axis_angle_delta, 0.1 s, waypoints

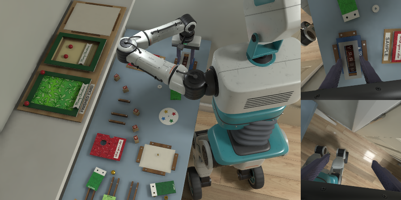R 293 -229 270, 0 0 -100, 0 -100 0, 128. L 376 192 59, 0 0 -100, 39 92 0, 51. Base. Camera -575 452 1313, 52 -3 -86, -16 -99 -6

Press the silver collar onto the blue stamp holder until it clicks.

right position: 0.0 0.0 0.0
left position: -0.1 0.1 -1.4; rotation: -0.78 -0.61 0.13 0.3; gripper: 4.1
base: 0.0 0.0 0.0
